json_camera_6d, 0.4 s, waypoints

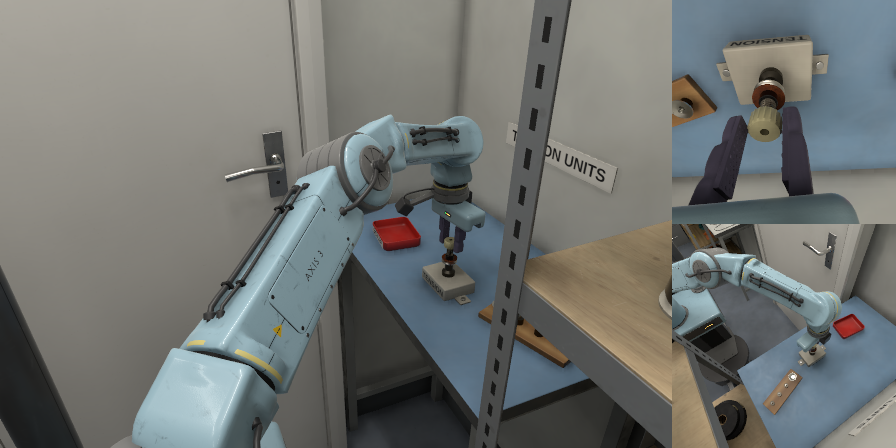R 215 27 964, 4 87 49, -47 -41 78, 31. Camera 609, -5 -87 -49
{"arm": {"position": [0.215, 0.027, 0.964], "rotation": [-0.882, 0.261, -0.392, -0.469, -0.413, 0.781], "gripper": 0.031}}

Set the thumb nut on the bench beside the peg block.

{"arm": {"position": [0.228, 0.026, 0.964], "rotation": [-0.931, -0.144, 0.334, 0.362, -0.465, 0.808], "gripper": 0.031}}
